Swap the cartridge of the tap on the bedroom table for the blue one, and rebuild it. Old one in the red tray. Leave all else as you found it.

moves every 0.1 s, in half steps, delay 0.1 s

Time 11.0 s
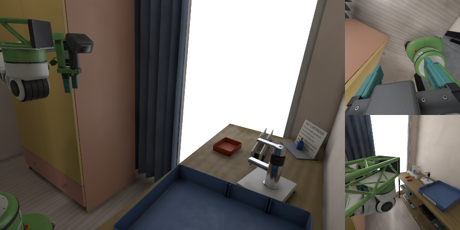C519 R365574535500600500507500400094e286531521

hold
R500496500
R500490500e500490500
R500480500e500478500
R500470500e500468500
R500460500e500462500
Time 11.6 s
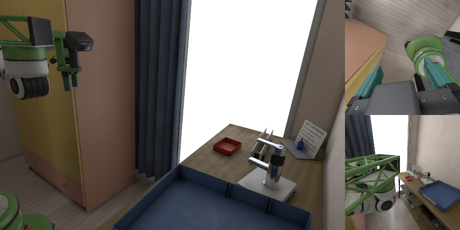C519 R365570535500600500507500400094e286527521

R500452500e500456500
R500444500e502452499
R500454500e500458500
R499460498e500460500
R500460500e500458500
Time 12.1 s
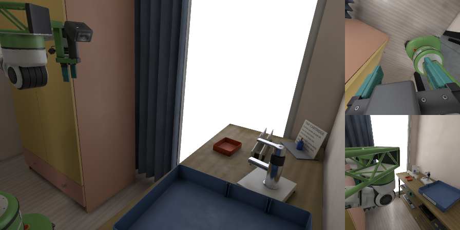C519 R365557535500600500507500400094e286516520

R500460500e500460500
R500458500e500460500
R500458500e500460500
R500460500e500460500
R500462500e500462500
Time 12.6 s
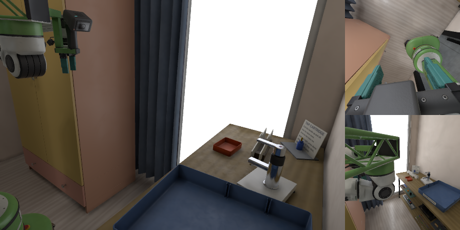C519 R365546535500600500507500400094e286505520

R500462500e500462500
R500462500e500462500
R500462500e500462500
R499464498e500464500
R499462498e500462500
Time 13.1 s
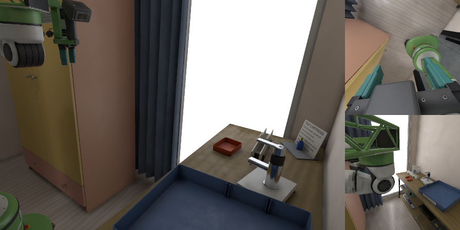C519 R365536535500600500507500400094e286495520

R500458500e500460500
R500462500e500462500
R500460500e500462500
R500462500e500462500
R500462500e500462500
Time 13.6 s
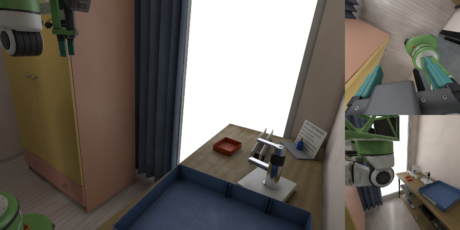C519 R365526535500600500507500400094e286485520

R500464500e500462500
R500462500e500462500
R500464500e500464500
R500472500e498468501
R500484500e498478501
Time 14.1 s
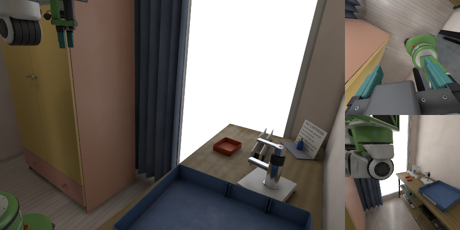C519 R365517535500600500507500400094e286475520

hold
hold
hold
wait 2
E503501
E518507
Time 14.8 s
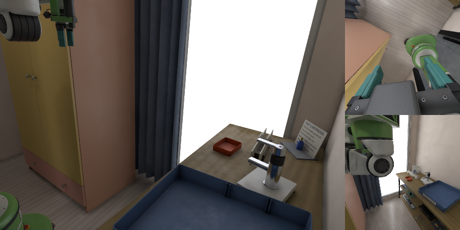C519 R365516535500600500507500400094e286474521

E544516
E575527
E605538
R499498498 E629547
E647554
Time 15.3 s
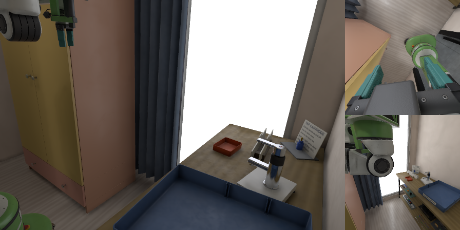C519 R365516535500600500507500400094e286474520

E655557
E654556
E644553
E626546
E599536
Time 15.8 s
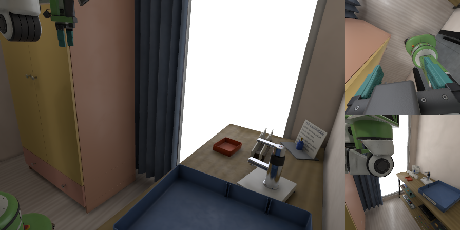C519 R365516535500600500507500400094e286474520

E567524
hold
hold
hold
hold
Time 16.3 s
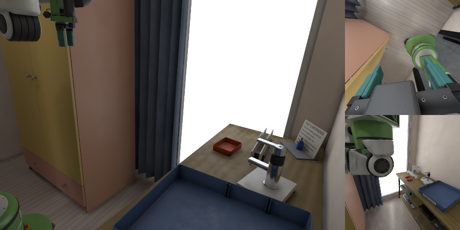C519 R365516535500600500507500400094e286474520

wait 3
E496500
E480499
E455497
E426494
E399492
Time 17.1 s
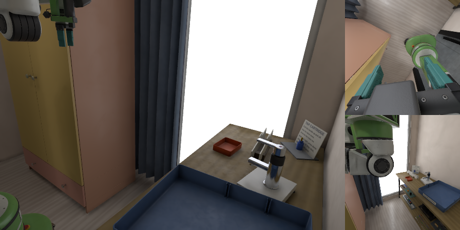C519 R365516535500600500507500400094e286474520

E374490
E355488
E342487
E335487
E336487
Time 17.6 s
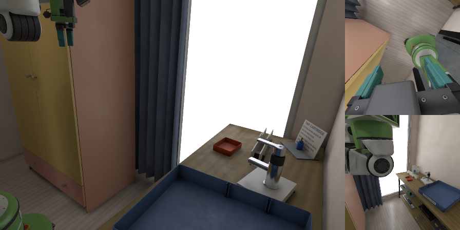C519 R365516535500600500507500400094e286474520

E343488
E357489
E378490
E403492
E433494
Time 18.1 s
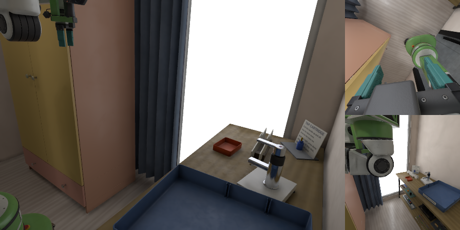C519 R365516535500600500507500400094e286474520

hold
hold
hold
hold
hold
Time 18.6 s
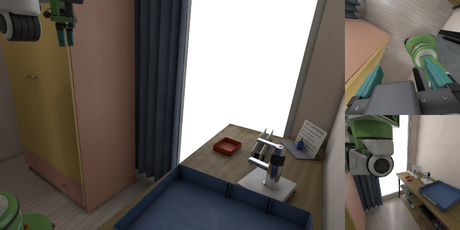C519 R365516535500600500507500400094e286474520

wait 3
B502501500
B505502500
R502500501 B508503501
B511504501
B514505501
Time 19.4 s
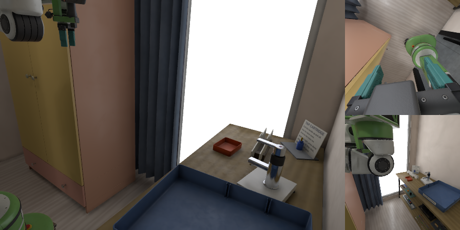C519 R368516537500600500507500400094e289474522

B517506501
B520507501
B523509501
B526510501
B528510501
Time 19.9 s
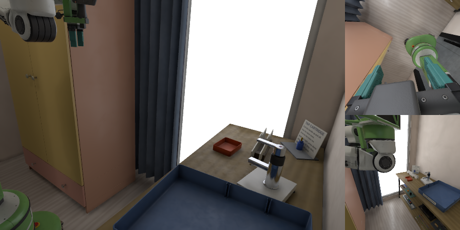C519 R379516543500600500507500400094e300474527

B531511502
B533512502
B535513502
B537514502
B539515502
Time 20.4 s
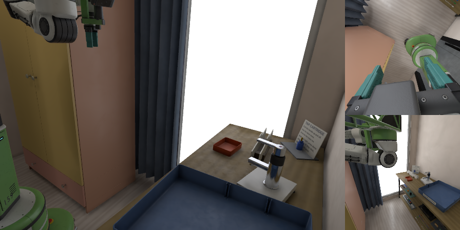C519 R397516551500600500508500400094e318474536

B541515502
B542515502
B543516502
B545517502
B546517502
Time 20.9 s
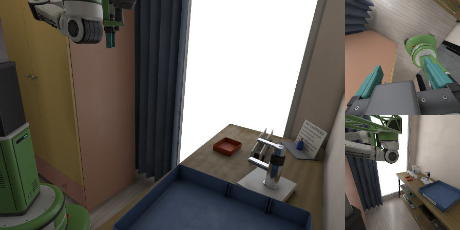C519 R419516563500600500509500400094e340474546

B547517503
B547517503
B547518502
B547518502
B548518503
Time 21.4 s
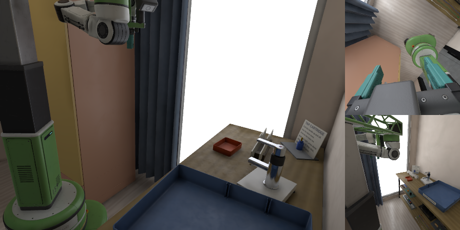C519 R444516576500600500510500400094e365474559

B548517503
B547517502
B546517502
B545517502
B544517503
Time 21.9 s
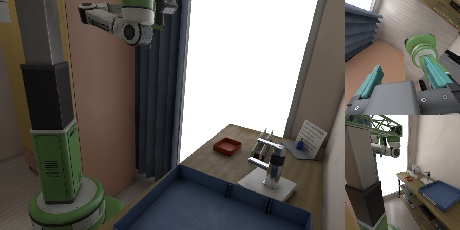C519 R468516589500600500511500401094e389474571

B543516503
B541515502
B540515502
B538514502
B536513502
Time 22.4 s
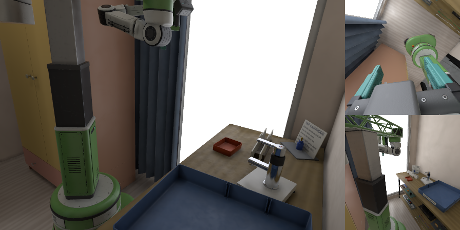C519 R489516601500600500512500401094e410474582

B534513501
B532512501
B530511502
B527510502
B524509501
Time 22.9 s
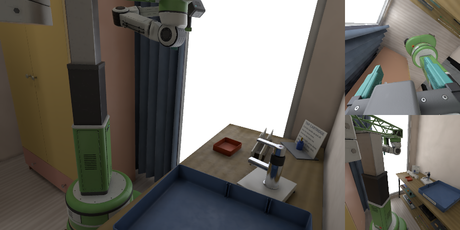C519 R505516610500600500512500401094e426474590

B522508501
B519507501
B516506501
B513505501
B510504501
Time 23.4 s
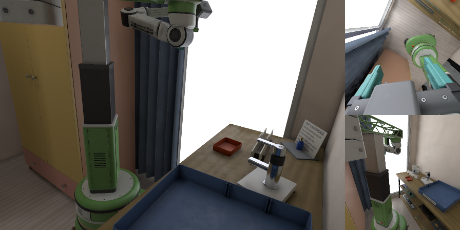C519 R514516615500600500513500401094e435474595

B507502500
B504501500
hold
hold
hold
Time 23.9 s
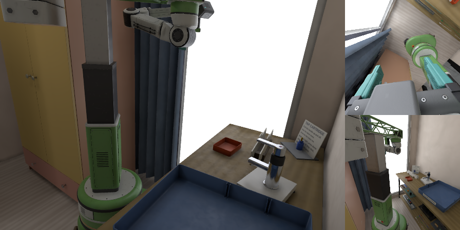C519 R516516616500600500513500401094e437474596

hold
hold
R507516504501502498500
R515534507503504497500
R524552512504506495500
R531564516508510494500e506542524
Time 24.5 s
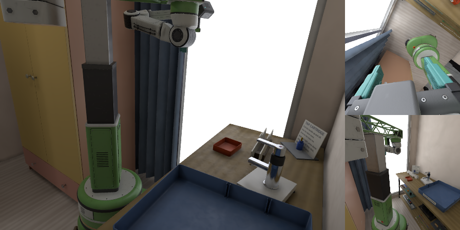C519 R519523617502600501510501401094e438479599

R546584520509512489500e515554531
R559598521510514488500e522568539
R572604517512516486500e528578544
R582604511511518483500
R590600505510518482500
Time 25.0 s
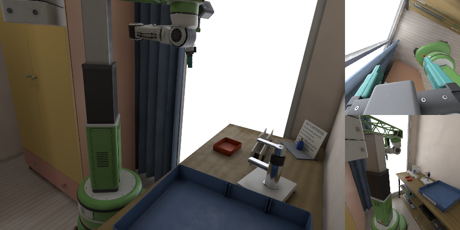C519 R535548622514599509497510401094e445497610

R599596497510518479500e550582540
R608586487510520479500
R612574476508520478500
R616562465507520477500
R619552451505518475500
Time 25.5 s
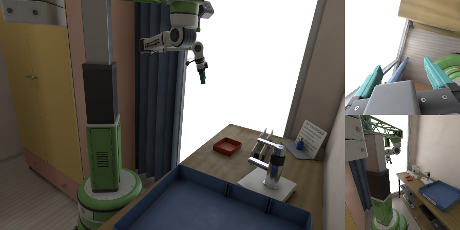C519 R563570618534593512482519403094e461518620

R620540439502518476500
R616528428501518477500
R612516417498518477500
R607508407495518478500
R598500399494516479500
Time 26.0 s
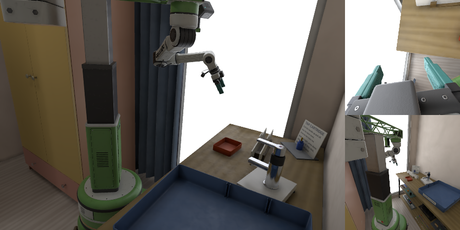C519 R593577598554584504471523407094e485536624

R592492394494514479500
R584486388493514481500
R576482381492514485474
R568480379490514487500
R560478376490514487500
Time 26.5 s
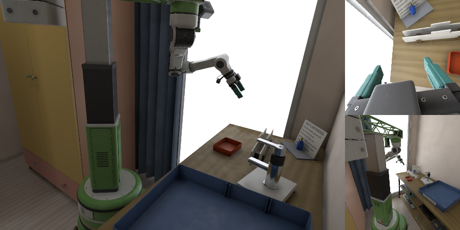C519 R615574568565575490462521410094e512549621

R552476374489514488500e599534466
R546476368488514490500e599530460
R537480366486512491500e597530451
R530482365487512494500
R523484365488512495500
